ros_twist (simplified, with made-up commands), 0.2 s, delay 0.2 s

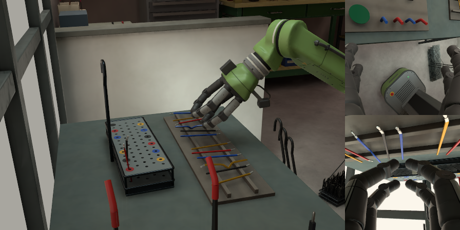R 464 -536 68, 54 -49 -68, 67 74 0, 8, tips 18 -12 147, 18 12 147, -18 12 147, -18 -12 147. L 601 37 140, 11 -58 -81, -59 -69 41, 126, tips 18 74 147, 18 -74 147, -18 -74 147, -18 74 147. Base. Camera 1078 -1 394, -65 -67 -37, -71 70 -3

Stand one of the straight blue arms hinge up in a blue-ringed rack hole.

right_twist: {linear: {x: 0.003, y: 0.000, z: -0.048}, angular: {x: 0.00, y: 0.00, z: 0.00}}
right_gripper: {position: 0.008}
right_thumb: {thumb_x: 0.000, thumb_y: 0.000, thumb_z: 0.000}
right_index: {index_x: 0.000, index_y: 0.000, index_z: 0.000}
right_middle: {middle_x: 0.000, middle_y: 0.000, middle_z: 0.000}
right_ring: {ring_x: 0.000, ring_y: 0.000, ring_z: 0.000}
left_twist: {linear: {x: 0.000, y: 0.000, z: 0.000}, angular: {x: 0.00, y: 0.00, z: 0.00}}
left_gripper: {position: 0.126}
left_thumb: {thumb_x: 0.000, thumb_y: 0.000, thumb_z: 0.000}
left_index: {index_x: 0.000, index_y: 0.000, index_z: 0.000}
left_middle: {middle_x: 0.000, middle_y: 0.000, middle_z: 0.000}
left_ring: {ring_x: 0.000, ring_y: 0.000, ring_z: 0.000}
cmd_vel: {linear: {x: 0.000, y: 0.000}, angular: {z: 0.00}}
